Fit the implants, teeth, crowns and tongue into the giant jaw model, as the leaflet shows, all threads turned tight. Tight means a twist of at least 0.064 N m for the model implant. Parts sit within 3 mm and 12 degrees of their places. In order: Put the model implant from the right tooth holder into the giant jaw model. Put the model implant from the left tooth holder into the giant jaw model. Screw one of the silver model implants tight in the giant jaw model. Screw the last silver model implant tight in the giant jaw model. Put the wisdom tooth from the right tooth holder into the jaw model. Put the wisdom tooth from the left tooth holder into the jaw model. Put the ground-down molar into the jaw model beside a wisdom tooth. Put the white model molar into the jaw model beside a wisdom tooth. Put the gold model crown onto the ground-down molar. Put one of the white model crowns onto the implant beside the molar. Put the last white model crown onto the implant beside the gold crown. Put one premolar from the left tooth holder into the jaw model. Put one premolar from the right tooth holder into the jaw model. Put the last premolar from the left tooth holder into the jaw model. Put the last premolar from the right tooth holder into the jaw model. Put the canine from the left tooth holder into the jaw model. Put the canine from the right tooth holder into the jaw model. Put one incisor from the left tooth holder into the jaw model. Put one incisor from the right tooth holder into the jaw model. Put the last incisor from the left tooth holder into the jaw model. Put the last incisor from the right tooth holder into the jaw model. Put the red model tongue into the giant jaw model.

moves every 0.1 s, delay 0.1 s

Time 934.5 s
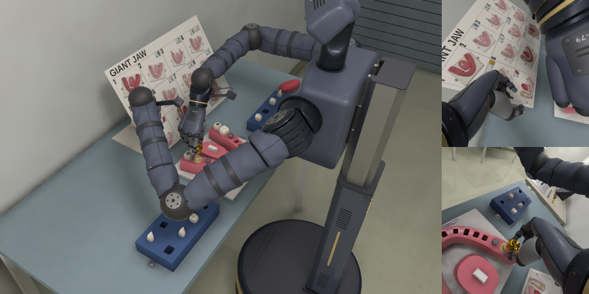C542 R483722501501600500469500405016t515524625i515566625m507545563r490543557l479542552e529670592 L447712512501600500510500400020t515478624i515429625m507457574r490460566l479461560e474699425

R500508500 L476505470500469500500
L476505470499469501500
L475505470499470501500
L476505470500471500500
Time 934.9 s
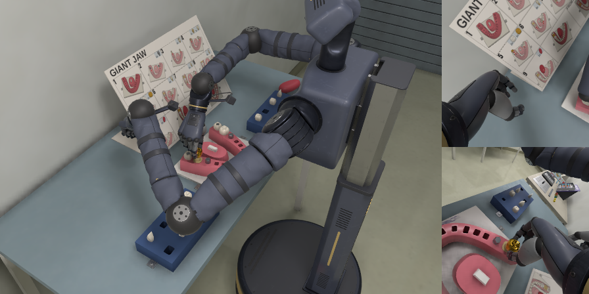C542 R482725501500600500469500405016t515524625i515566625m507545563r490543557l479542552e529673592 L436715499500600500554500416020t515478624i515429625m507457574r490460566l479461560e480697412

L477504471500472500500
L480504474500474500500
L485503481500480500500
L490502488499487500500
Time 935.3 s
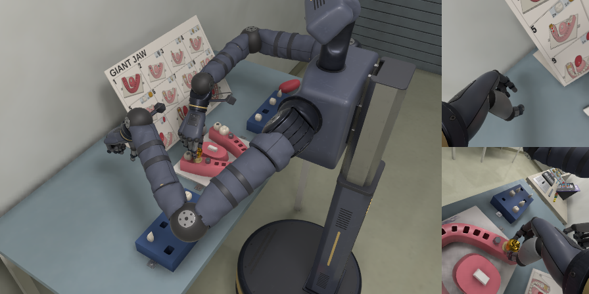C542 R482725501500600500469500405016t515524625i515566625m507545563r490543557l479542552e529673592 L427717487501600501583500444020t515478624i515429625m507457574r490460566l479461560e483695406

L495501495499494501500
R500500500500499500500
hold
hold
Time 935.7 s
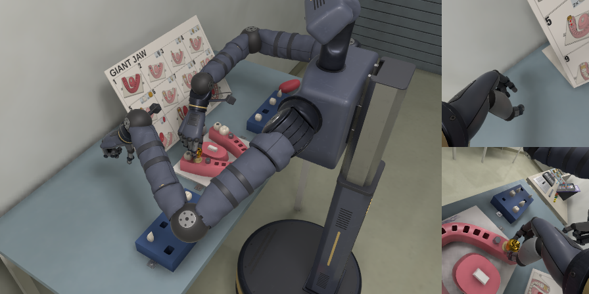C542 R482725501500600500470500405016t515524625i515566625m507545563r490543557l479542552e529673592 L425717485500600500587500451020t515478624i515429625m507457574r490460566l479461560e483695406

R501503499500501500500 L500500500
R502507498500502500500
R501508499
R500507500e500500500
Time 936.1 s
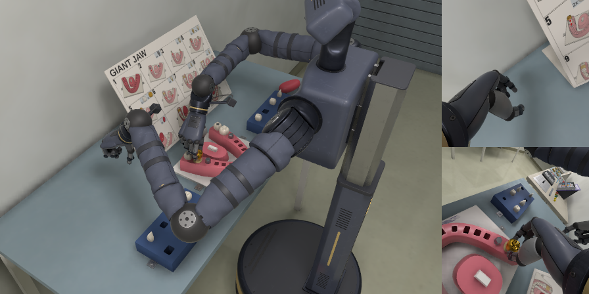C542 R483727500500600500468500405016t515524625i515566625m507545563r490543557l479542552e529673591 L425717484500600500587500451020t515478624i515429625m507457574r490460566l479461560e483695406

R500507500
R500507500
hold
R500501500
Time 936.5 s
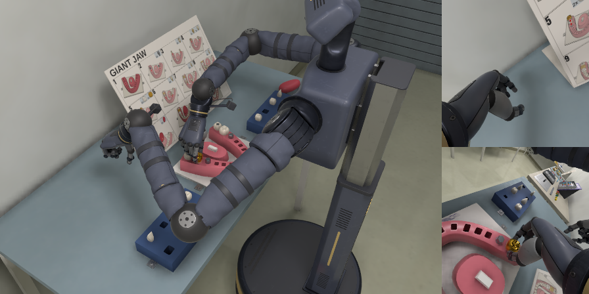C542 R483730500500600500468500405016t515524625i515566625m507545563r490543557l479542552e529674591 L425717484500600500587500451020t515478624i515429625m507457574r490460566l479461560e483695406

hold
R501500500
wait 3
Rt500504499i501496499
Rt500499500i500499500
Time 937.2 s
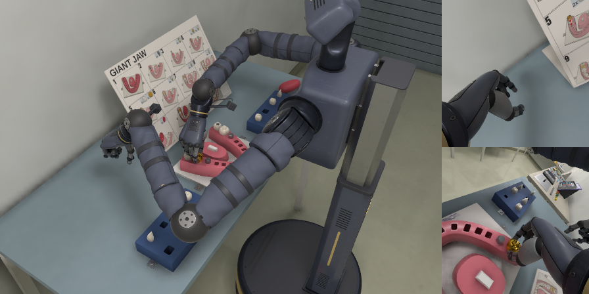C542 R483730500500600500468500405016t515524625i515566625m507545563r490543557l479542552e529674591 L425717484500600500587500451020t515478624i515429625m507457574r490460566l479461560e483695406

R500500500500499500500t500499500i500501500
R500498500t500498500i500503500
R500487500500500500500t500497500i500504500
R502475504500502500500t500493500i500508500m500499503r500499502l500499501
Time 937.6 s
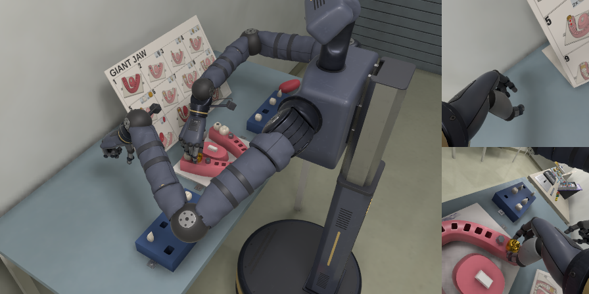C542 R483729500500600500469500405020t515522625i515569626m507545564r490543557l479542552e529675591 L425717485500600500587500451020t515478624i515429625m507457574r490460566l479461560e483695406

R509474522500505500500t500495500m500499505r500498503l500498503
R515479541500507500500t500498500m500500506r500498506l501498503e525485538
R520488554500508500500m499500506r500499505l500499505e534488544
R522497558500509499500m499499505r500500504e541494545
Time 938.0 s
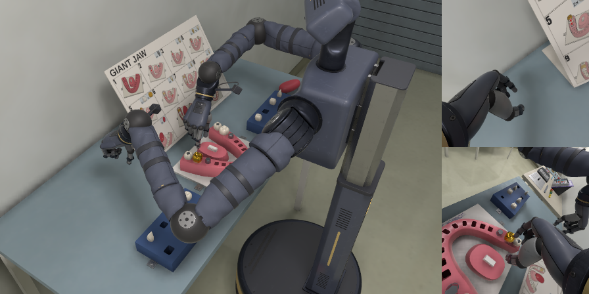C542 R487719512499600500461500408028t515517625i515576626m507544569r490540562l479539555e535668600 L425717484500600500587500451020t515478624i515429625m507457574r490460566l479461560e483695406

R522501559500510499500r500500502l500500504e546499542
R522502559500510500500m500500502r500500502l500500502e552500540
R523502559500510500500e555499535
R523502559500510499500i500499500
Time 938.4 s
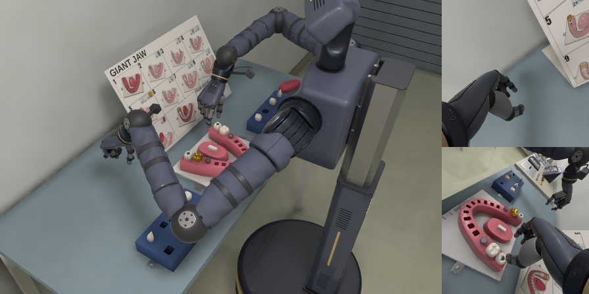C542 R497720539499600500448499415027t515517625i515577626m506543574r490540565l478539559e555667620 L425717484500600500587500451020t515478624i515429625m507457574r490460566l479461560e483695406

R522502559500510499500l501500500
R522502559501509499500
R522503558501509499500e557497513
R522503558500510499500
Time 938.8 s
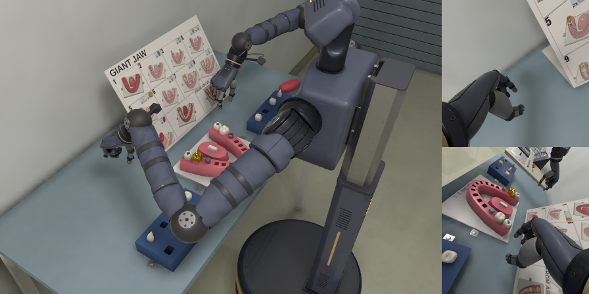C542 R507720565500600500435500424027t515518625i515576626m506544574r490540566l479539559e582668631 L425717485500600500587500451020t515478624i515429625m507457574r490460566l479461560e483696406

R522502559500510500500
R522502559500510500500
R522502558501510499500
R521502559501510499500
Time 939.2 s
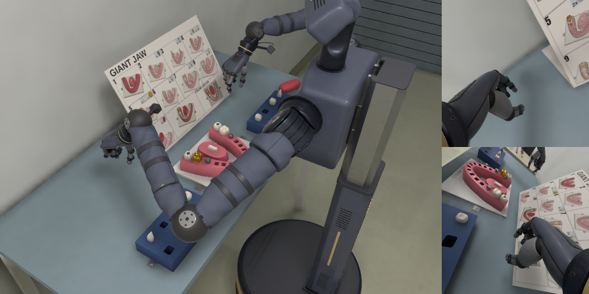C542 R517721591500600500424499435027t515518625i515576626m506544574r490540566l479539559e606667633 L425717485500600500587500451020t515478624i515429625m507457574r490460566l479461560e483695406

R518503559500510500500
R513503560500511500500
R500505559500513499500e506498499
R484506557500515499500e489498503 L500500500
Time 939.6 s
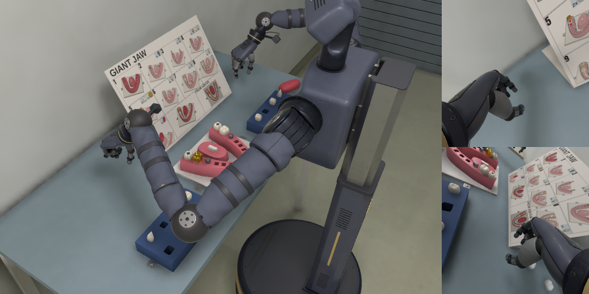C542 R524723618500600499414500448027t515517625i515576626m506544574r490540566l479539559e621667630 L425717485500600500587500451020t515478624i515429625m507457574r490460566l479461560e483695406

R467507549501516500500e471502506
R455509540501516500500e458504507
R452512531501514500500e454505505
R456516525501512500500e457505502
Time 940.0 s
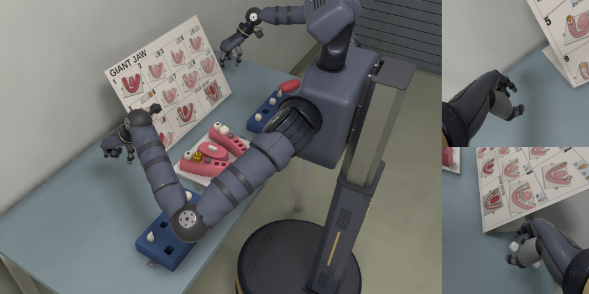C542 R509726638500600499405500470027t515517625i515576626m506544574r490540566l479539559e610668632 L425717485500600500587500451020t515478624i515429625m507457574r490460566l479461560e483695406

R471519515501508500500e470506500
R487518506501504501500e487509499
R496511502501502501500e497506499
R499504500e498500500
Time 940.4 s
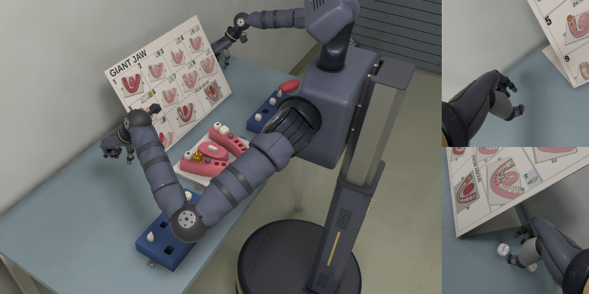C542 R499734644501600499402500480027t515518625i515576626m506544574r490540566l479539559e597671633 L425717485500600500587500451020t515478624i515429625m507457574r490460566l479461560e483695406

Re500499500
hold
hold
hold
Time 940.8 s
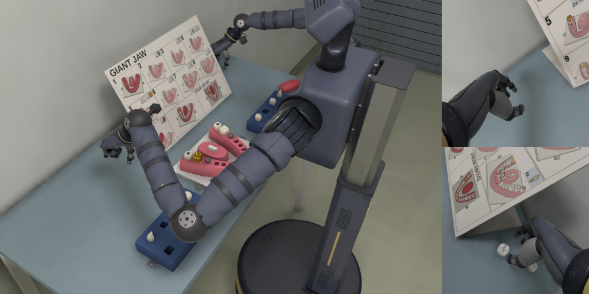C542 R498734644500600500402500480027t515518625i515576626m506544574r490540566l479539559e597671633 L425717484500600500587500451020t515478624i515429625m507457574r490460566l479461560e483695406

hold
R502507499500502500500
R504515498500504500500
R504518499500504500500
R503516500t500505500i500495500
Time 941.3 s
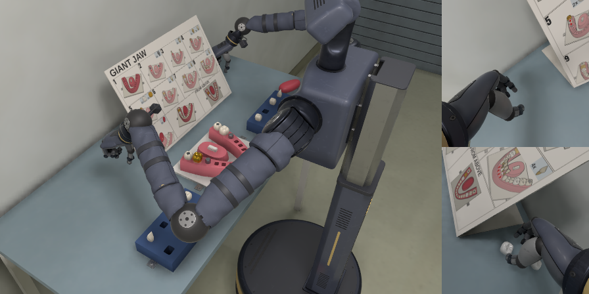C542 R500739644500600500401500484027t515518625i515576626m506544574r490540566l479539559e597672633 L425717484500600500587500451020t515478624i515429625m507457574r490460566l479461560e483695406

R501515500500502500500i500494500
R500513499t500505500i500494500
R500508499500501500500t500505500i500494500
Rt500505500i500494500
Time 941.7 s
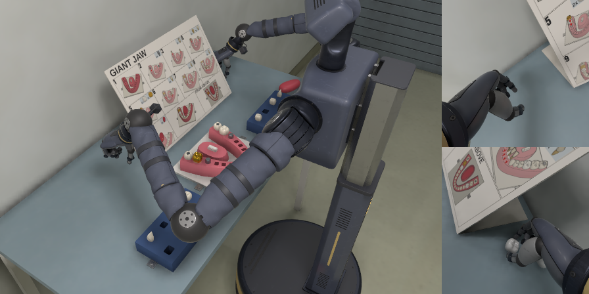C542 R500745644500600500401500486019t515523625i515570626m506544574r490540566l479539559e597674632 L425717485500600500587500451020t515478624i515429625m507457574r490460566l479461560e483695406

Rt500505500i500493500
Rt501504499i501494499
Rt501511497i501488496m500500498r500500498l500500498
Rt502518495i503483494m500500497r500500497
R501498500m500500497l500500497
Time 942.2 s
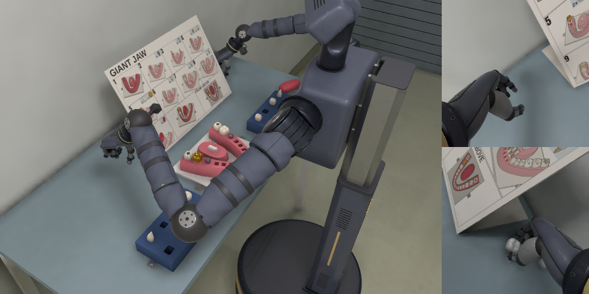C542 R500745644500600500401500487016t515524625i515566626m506544574r490540565l479539559e597675632 L425717484500600500587500451020t515478624i515429625m507457574r490460566l479461560e483695406

R502488499t501519495i502483495m500500497r500500497
R506477496500499500500t501516496i501485496m500500497r500500497l501501498
R520473488500497500500t501511498i501491498m500500497l501501498
R534473479500494500500t501509498i501492498m500500497r500500497l500501498
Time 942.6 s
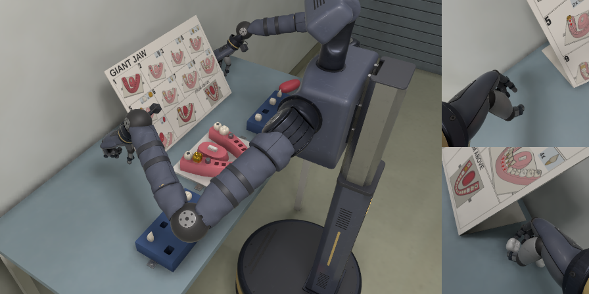C542 R501740643500600500401500486015t515525624i515566625m506544569r491540561l479540556e600673632 L425717485500600500587500451020t515478624i515429625m507457574r490460566l479461560e483695406

R543478472500493500500t501510498i501491498m500500497l500500498
R546483467500492500500t501512497i501489497m500500497r499501497l500500498
R540486460499491500500t502514497i502487497m500500497l500501498
R530488452499490499500t502515496i502485496m500501498
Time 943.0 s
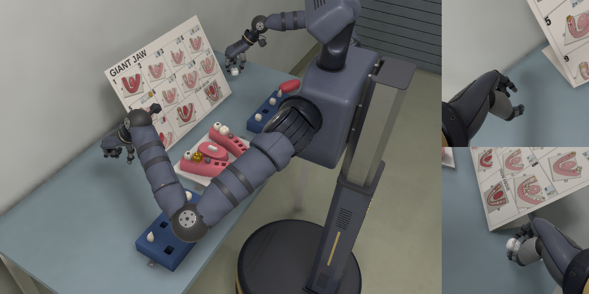C542 R519730632500600501403500476015t515525624i515567626m506544565r490540558l479540553e619668631 L425717485500600500587500451020t515478624i515429625m507457574r490460566l479461560e483695406

R517491446499491499500t502517496i503483495m500501498r500501499l500501499
R506492442499491499500t502518495i503482494r500502499
R496493441499491499500e486498505
R490495441499492500500e476498508
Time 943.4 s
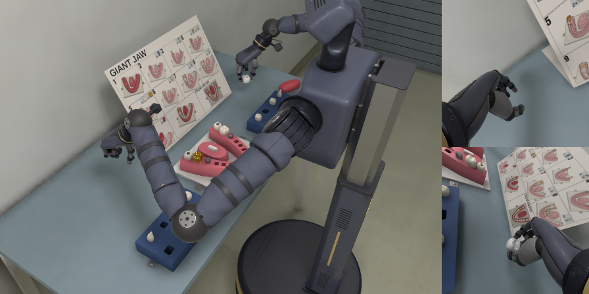C542 R527726609500600501407500463015t515525624i516566626m506545563r490542556l478542551e627667629 L425717484500600500587500451020t515478624i515429625m507457574r490460566l479461560e483695406

R488495441499493500500t501516496i501485496
R488495441500493500500t501510498i500490498
R487494442500493500500t501509498i500492498
R488495442499492500500m500500501
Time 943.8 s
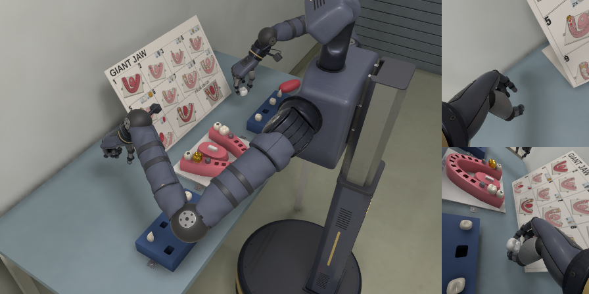C542 R522723582500600500412500453015t515525624i515567626m506545563r490543556l478542551e613667632 L425717485500600500587500451020t515478624i515429625m507457574r490460566l479461560e483695406

R488495442499492500500e443501499
R488495442500493500500e439500495
R487494442500493500500e436502489
R488496442499493500500e436503483
